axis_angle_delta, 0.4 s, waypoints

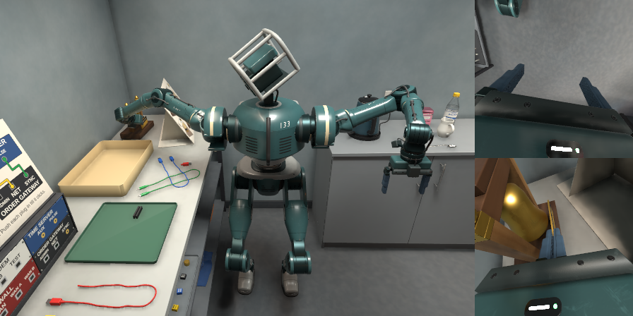R -386 -726 79, -83 6 -56, 8 100 0, 2. L 295 454 116, 0 0 -100, 0 100 0, 110. Base. Camera 1214 2 750, -87 -10 -49, -9 100 -4

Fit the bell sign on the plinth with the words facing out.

right position: 0.0 0.0 -0.5; rotation: -0.44 -0.69 -0.58 0.1; gripper: 0.0
left position: 0.0 0.0 0.0
base: 0.0 0.0 0.0
